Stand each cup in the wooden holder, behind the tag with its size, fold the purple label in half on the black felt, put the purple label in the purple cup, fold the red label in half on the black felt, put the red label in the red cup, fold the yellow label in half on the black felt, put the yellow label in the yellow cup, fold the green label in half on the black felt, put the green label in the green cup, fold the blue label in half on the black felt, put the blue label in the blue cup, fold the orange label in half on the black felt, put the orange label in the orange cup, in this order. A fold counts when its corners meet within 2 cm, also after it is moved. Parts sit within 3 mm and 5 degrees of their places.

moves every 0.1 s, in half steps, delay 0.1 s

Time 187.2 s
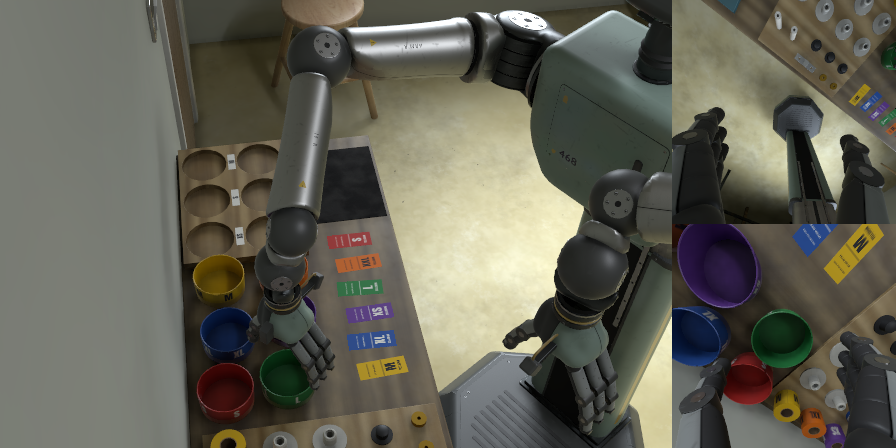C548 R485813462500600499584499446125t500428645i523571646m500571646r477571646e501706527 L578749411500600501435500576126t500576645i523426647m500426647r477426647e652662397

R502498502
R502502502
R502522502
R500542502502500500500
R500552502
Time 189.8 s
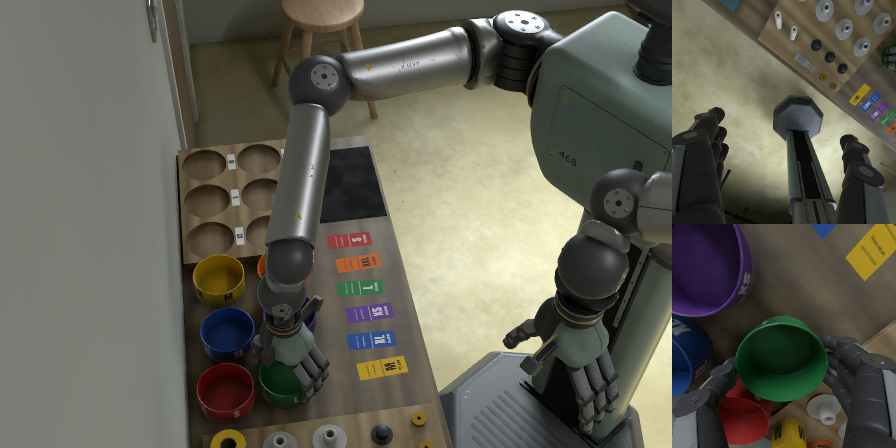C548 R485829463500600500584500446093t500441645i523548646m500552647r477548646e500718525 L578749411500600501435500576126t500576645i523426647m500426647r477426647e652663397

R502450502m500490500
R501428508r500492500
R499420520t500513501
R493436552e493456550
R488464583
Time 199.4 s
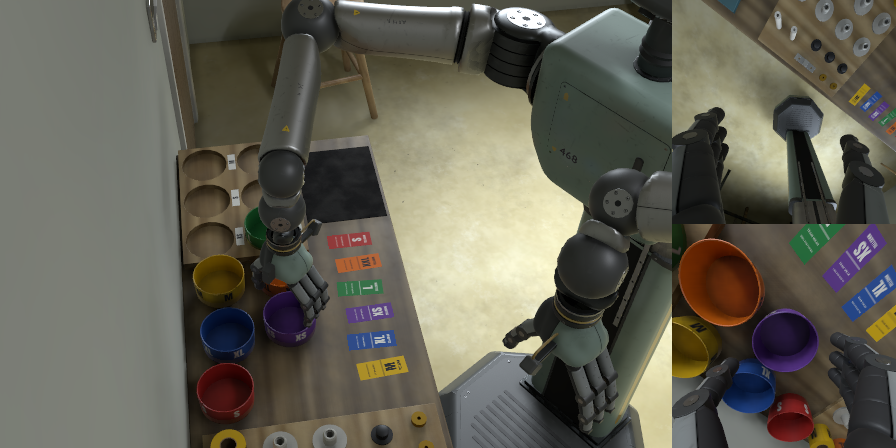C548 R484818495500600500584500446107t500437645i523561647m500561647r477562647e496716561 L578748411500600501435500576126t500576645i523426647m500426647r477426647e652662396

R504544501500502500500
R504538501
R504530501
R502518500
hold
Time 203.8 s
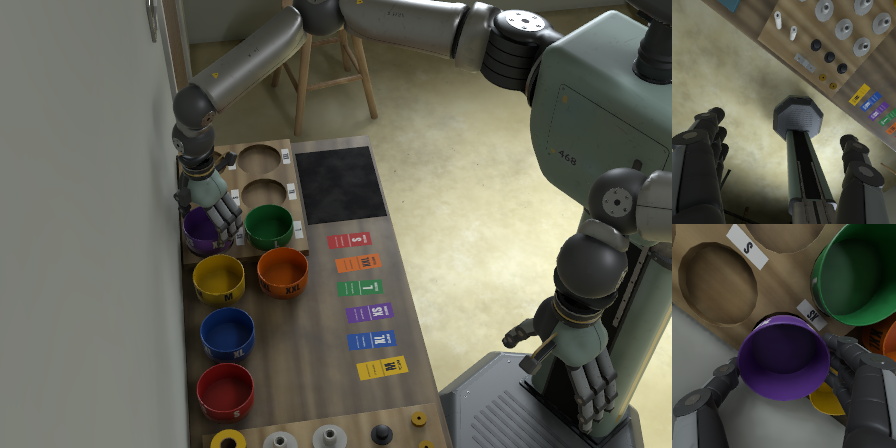C548 R443822546500600500584500446092t500444645i523550647m500554646r477550647e501718580 L578748411501600501435500576126t500576645i523426647m500426647r477426647e652663397

R502498500
R502500502
R501504504
R502508502
R502508500
R502508500
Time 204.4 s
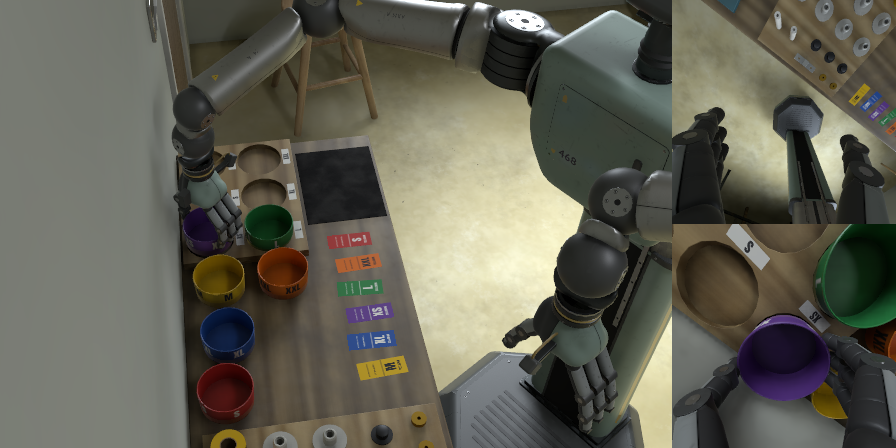C548 R442824546500600500584500446092t500444645i523550647m500554646r477550647e500719580 L578748411501600501435500576126t500576645i523426647m500426647r477426647e652663397

R504508501
R504508499
R504508499
R502510498
R502510500
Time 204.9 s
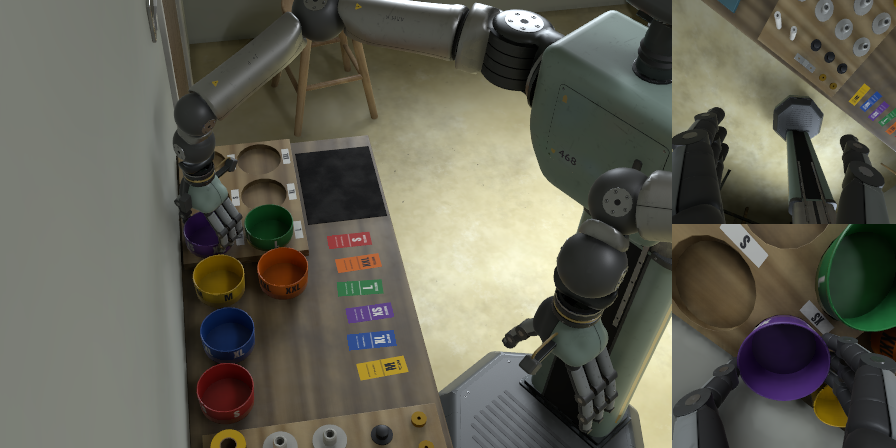C548 R442827546500600500584500446092t500444645i523550647m500554646r477550647e500720579 L578748411501600501435500576126t500576645i523426647m500426647r477426647e652663397

R504506501
R504496501
hold
hold
hold
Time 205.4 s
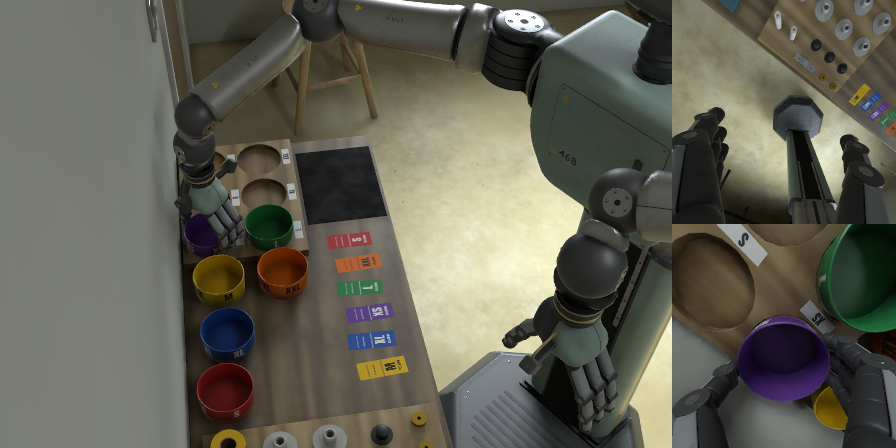C548 R442827546500600500584500446092t500444645i523549647m500554646r477550647e500721579 L578749411501600501435500576126t500576645i523426647m500426647r477426647e652663397

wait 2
R502498500t500507500i500497500m500494500r500498500
Rt500501500i500499500m500499500r500499500
Rt500499500i500501500m500501500r500501500
hold
Rt500499500i500501500m500501500r500501500
Ri500502500m500501500r500502500
Rt500496500i500504500m500504500r500505500
Rt500494500i500509500m500506500r500508500
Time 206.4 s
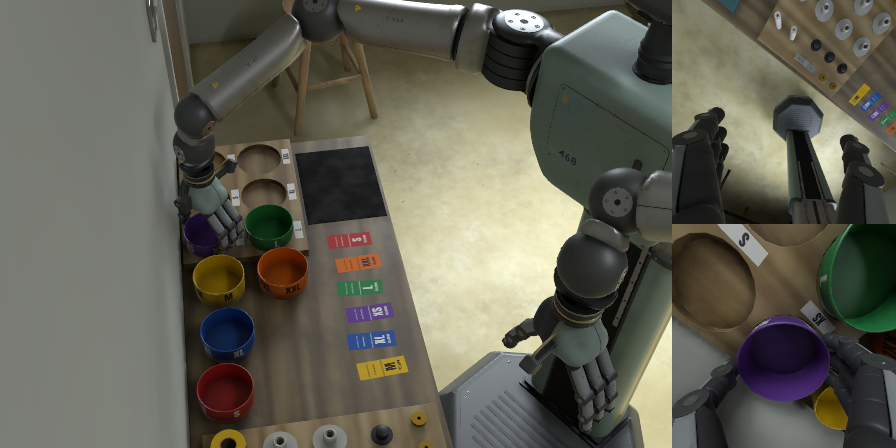C548 R442827546500600500584500446096t500442645i523551647m500556646r477551647e500721579 L578748411500600501435500576126t500576645i523426647m500426647r477426647e652663397

Rt500496500m500504500r500507500
Rt500499500m500501500
hold
hold
R504492501
R504476501
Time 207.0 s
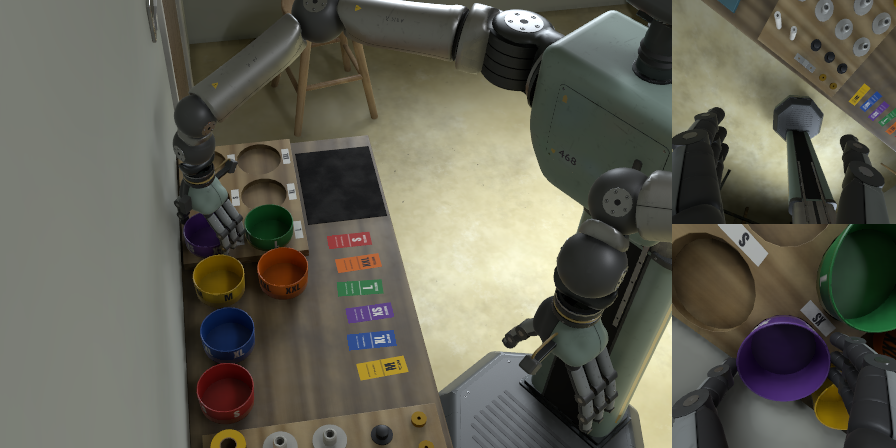C548 R442827546500600500584500446104t500438645i523560647m500560646r477559647e500721579 L578748411501600501435500576126t500576645i523426647m500426647r477426647e652663397

R502462500
R502452500
R505448493
R510446471
R514456443
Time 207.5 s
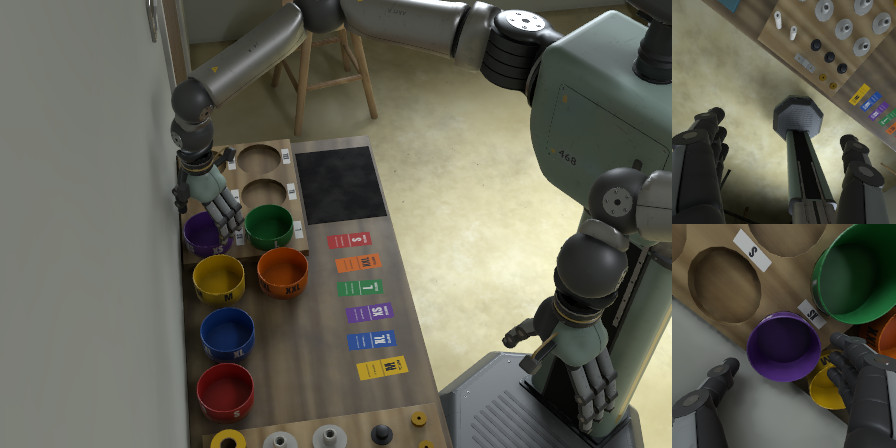C548 R442818546500600500584500446104t500438645i523560647m500560646r477559647e501717581 L578748411501600501435500576126t500576645i523426647m500426647r477426647e652663397

R516476415500498500500
R520496398
R521502392
R521502394e484496423
R521502396
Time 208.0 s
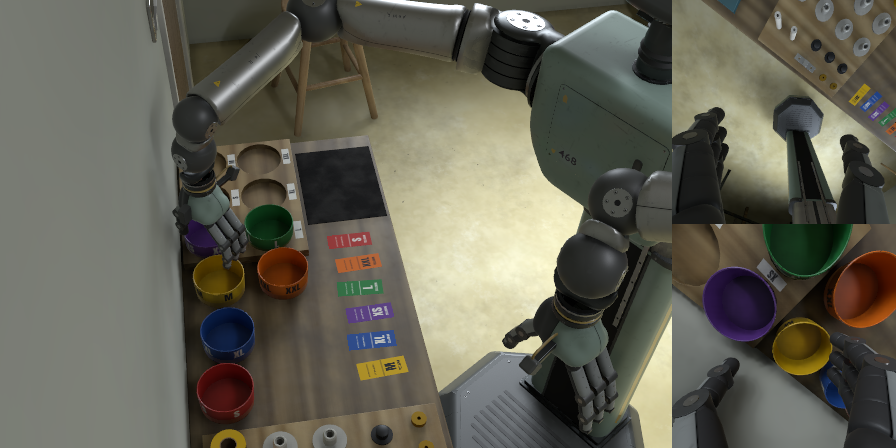C548 R446813523500600500584500446104t500438645i523560647m500560646r477559647e498715570 L578749411501600501435500576126t500576645i523426647m500426647r477426647e652663397

R522502396
R523502394
R521502394
R521502396
R521502394
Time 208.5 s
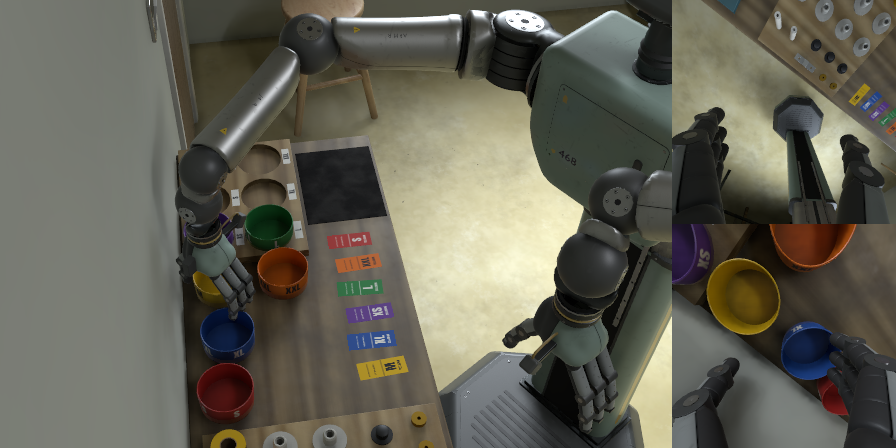C548 R451814495500600500584500446104t500438645i523560647m500560646r477559647e496716548 L578748411500600501435500576126t500576645i523426647m500426647r477426647e652663397

R522502396
R522502396
R520502398
R519502410500500500500
R516500431
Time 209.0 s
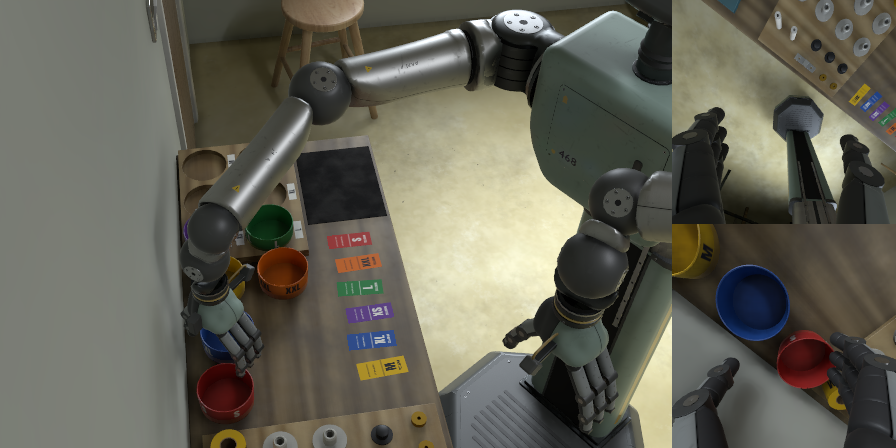C548 R457815463500600500584500446104t500438645i523560647m500560646r477559647e505721514 L578748411500600501435500576126t500576645i523426647m500426647r477426647e652663397

R512500455
R506498483
hold
hold
hold
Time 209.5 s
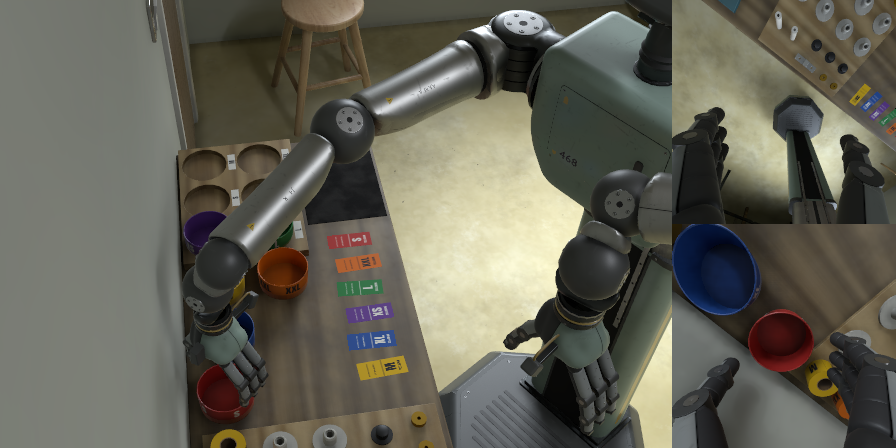C548 R458815455500600500584500446104t500438645i523560647m500560646r477559647e509724506 L579749411500600501435500576126t500576645i523426647m500426647r477426647e652663397

hold
hold
R505500505
R505500507
R505498507
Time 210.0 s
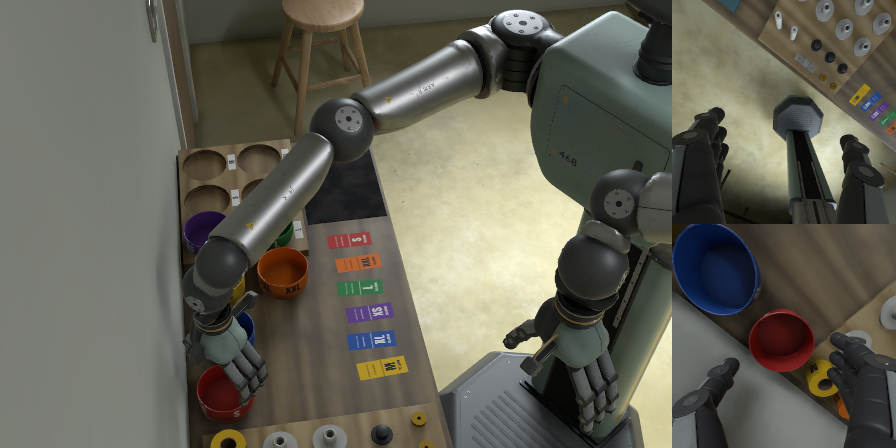C548 R458816455500600500584500446104t500438645i523560647m500560646r477559647e509724506 L579749411500600501435500576126t500576645i523426647m500426647r477426647e652663397

hold
hold
R503502505t500501500m500499500
R503516505t500497500i500503499m500503500r500504499
R503532505500502500500
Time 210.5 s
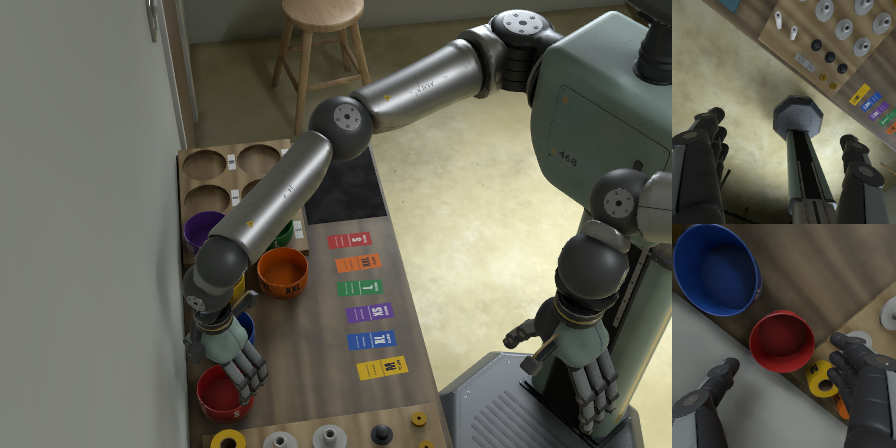C548 R458816455500600500584500446103t500439645i523560647m500560646r477559647e509724506 L579748411500600501435500576126t500576645i523426647m500426647r477426647e652663397

R503542505i500503500r500503500
R501544504e519534480
R503540505
R506530503
R505516505
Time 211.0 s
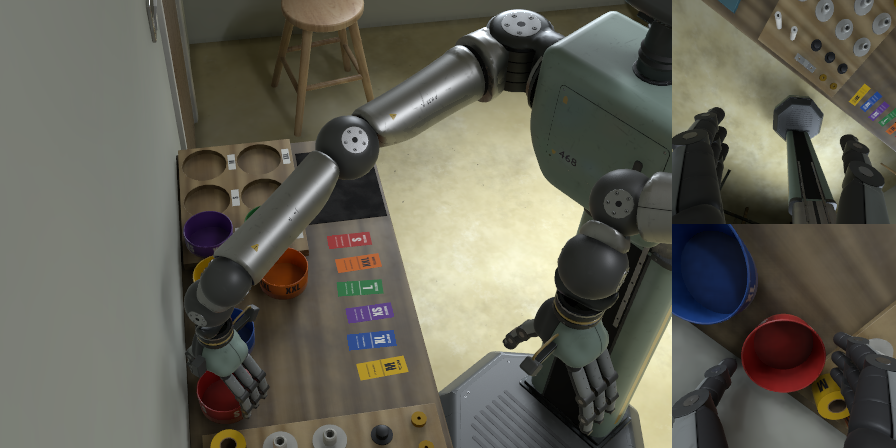C548 R458827455500600500584500446110t500435645i523563647m500563646r477563647e512731503 L578749411500600501435500576126t500576645i523426647m500426647r477426647e652663397

R503504505
hold
hold
Rt500504500i500498500m500498500r500499500
Rt500508500i500495500m500494500r500495500
Rt500510500i500492500m500491500r500492500
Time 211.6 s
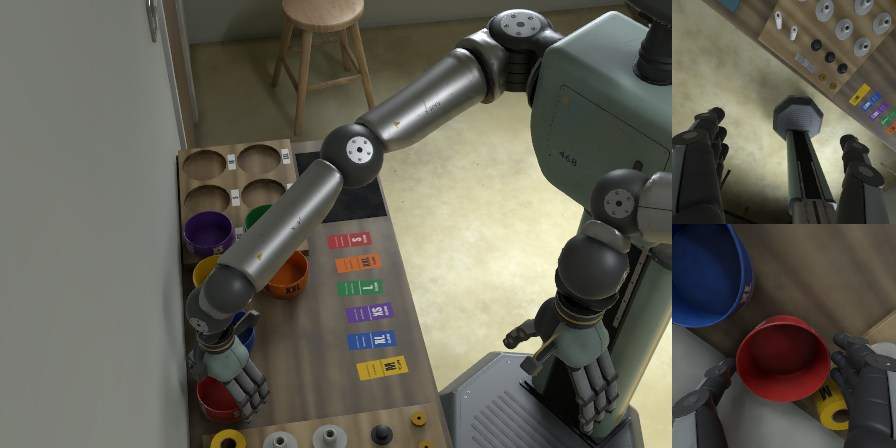C548 R458829455500600500584500446107t500437645i523562647m500562646r477562647e513733501 L578749411500600501435500576126t500576645i523426647m500426647r477426647e652663397

Rt500510500i500490500m500489500r500490500
Ri500489500m500489500r500489500
Rt500495500i500501500m500499500r500501500
Rt500499501i500501500m500497501r500502500
Rt500506501i500500501m500495501r500500501
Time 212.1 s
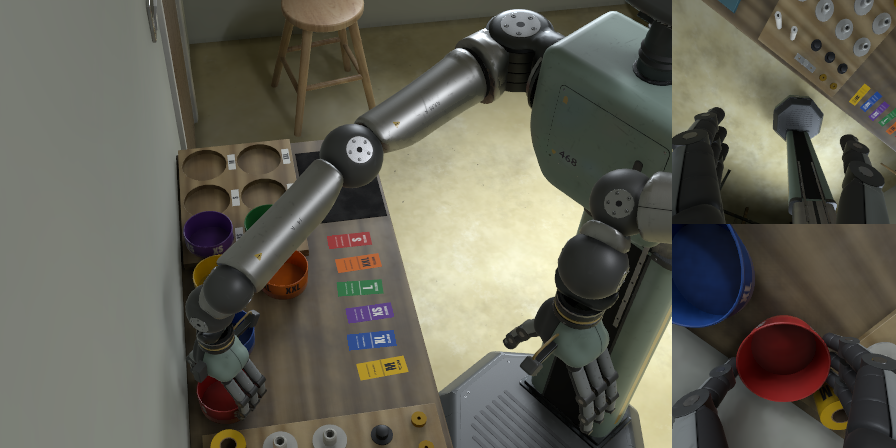C548 R458829455500600500584500446096t500441645i523553647m500554646r477554647e513733501 L579749411500600501435500576126t500576645i523426647m500426647r477426647e652663397

R505494505t500510502i500496501m500493501r500496501
R505474505r500496500
R505450507t500510500i500494499m500489500r500494499
R503428510t500510500i500494499m500488500
R503420521t500511500m500487500
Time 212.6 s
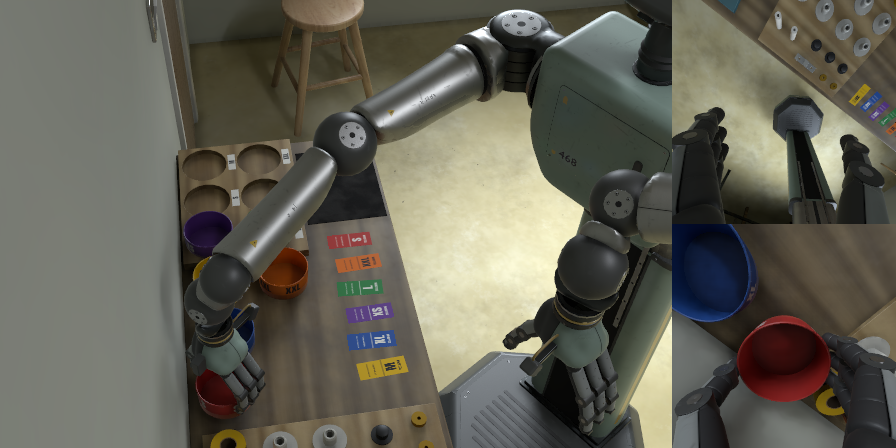C548 R458822455500600500584500446092t500444646i523550647m500554646r477550647e511729504 L578749411500600501435500576126t500576645i523426647m500426647r477426647e652663397

R499436550i500496500m500488500r500497500
R492462584
R486484601
R483494605
R485498605
